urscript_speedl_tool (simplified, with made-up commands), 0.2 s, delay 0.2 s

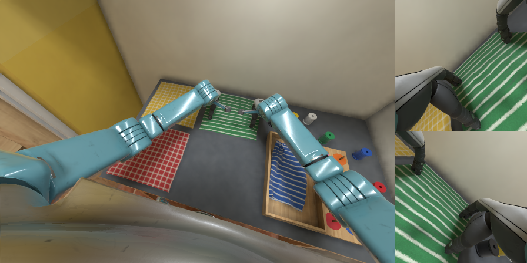R 250 569 430, 0 100 1, 30 -1 95, 76, tips 15 3 126, 21 89 127, 4 98 125. L 73 571 485, 0 100 2, -30 2 -95, 92, tips 15 7 124, 21 -99 126, 4 -101 125. Base. Camera 1366, 0 85 53, 100 0 0

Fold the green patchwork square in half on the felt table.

right: speedl(in_tool([0.000, 0.000, 0.000, 0.00, 0.00, 0.00]), a=5)
right: rq_move(6)
right: set_thumb([0.001, -0.009, -0.002])
right: set_index([0.000, 0.000, 0.000])
right: set_middle([0.000, 0.000, 0.000])
left: speedl(in_tool([0.000, 0.000, 0.000, 0.00, 0.00, 0.00]), a=5)
left: rq_move(23)
left: set_thumb([0.000, 0.000, 0.000])
left: set_index([0.000, -0.008, 0.005])
left: set_middle([0.000, 0.000, 0.000])
set_base([0.000, 0.000, 0.00])
